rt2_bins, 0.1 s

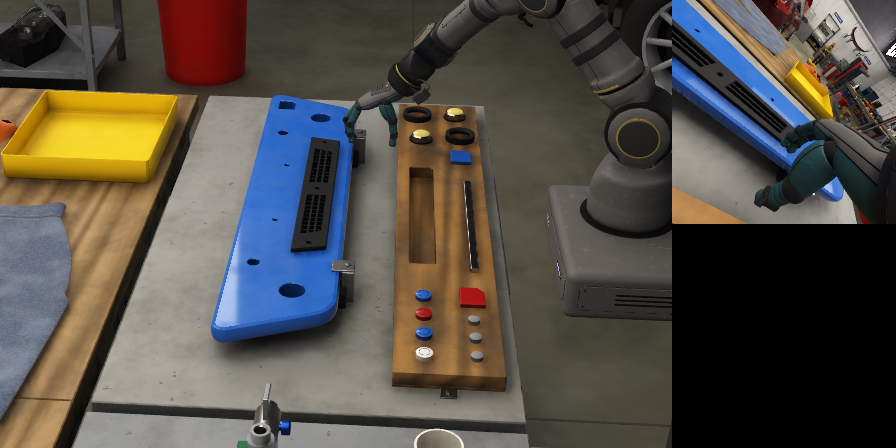R 477 -273 69, 0 -1 -100, 98 -18 0, 62, tips 12 2 105, 18 76 105, 3 77 105. Base. Camera 454 1587 969, 4 -86 -50, -100 -6 2

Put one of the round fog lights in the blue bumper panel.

0 118 112 128 129 127 123 58 128 128 128 128 128 128 128 128 128 128 128 128
